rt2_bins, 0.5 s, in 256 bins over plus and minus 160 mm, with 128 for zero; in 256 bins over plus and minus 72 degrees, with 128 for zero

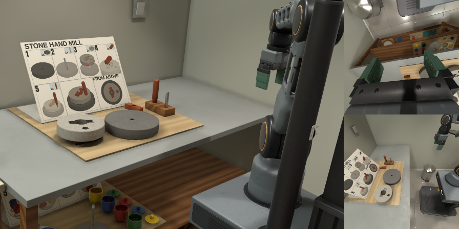R 248 -196 286, 0 0 -100, 0 100 0, 94. Base. Camera -449 940 625, 66 -67 -35, -68 -72 10

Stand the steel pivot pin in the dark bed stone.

0 128 128 128 128 128 128 0 223 128 128
